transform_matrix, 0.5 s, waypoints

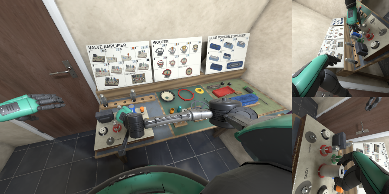R 372 -2 131, 39 -32 -86, 65 76 0, 32, tips 15 25 124, 24 72 125, 6 71 125, -10 43 56, -22 42 51. L 432 333 240, 52 -7 -85, -28 93 -24, 96, tips 15 12 123, 21 -106 124, 4 -106 125, -13 -107 122, -28 -104 102. Base. Head -14 46. Camera 89 -20 602, 66 -17 -73, -25 -97 1
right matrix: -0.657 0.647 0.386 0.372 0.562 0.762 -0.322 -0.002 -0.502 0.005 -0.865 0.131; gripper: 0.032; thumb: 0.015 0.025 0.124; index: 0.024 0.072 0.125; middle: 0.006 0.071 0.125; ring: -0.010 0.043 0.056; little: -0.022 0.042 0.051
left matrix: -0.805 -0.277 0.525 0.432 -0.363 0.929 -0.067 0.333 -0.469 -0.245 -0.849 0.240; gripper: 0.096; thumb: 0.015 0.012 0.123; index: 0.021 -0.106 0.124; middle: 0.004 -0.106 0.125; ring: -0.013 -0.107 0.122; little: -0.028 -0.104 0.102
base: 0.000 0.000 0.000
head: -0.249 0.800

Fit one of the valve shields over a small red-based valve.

right matrix: -0.657 0.647 0.387 0.372 0.562 0.763 -0.321 -0.001 -0.503 0.006 -0.864 0.115; gripper: 0.016; thumb: 0.019 0.063 0.107; index: 0.022 0.051 0.119; middle: 0.005 0.052 0.117
left matrix: -0.805 -0.277 0.524 0.432 -0.363 0.929 -0.067 0.333 -0.469 -0.245 -0.849 0.240
head: -0.250 0.798
